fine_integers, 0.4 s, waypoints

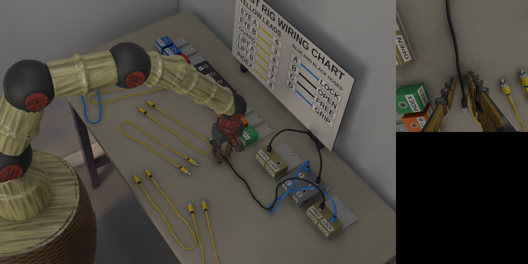R 635 207 24, -4 13 -99, -96 -28 0, 26. Base. Camera 354 -866 1502, 11 62 -78, 99 -17 1
63489,20713,2373,-24414,18311,1708,2601,0,0,0

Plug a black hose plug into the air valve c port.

61671,25989,1998,-24406,18304,1679,2602,8,0,0
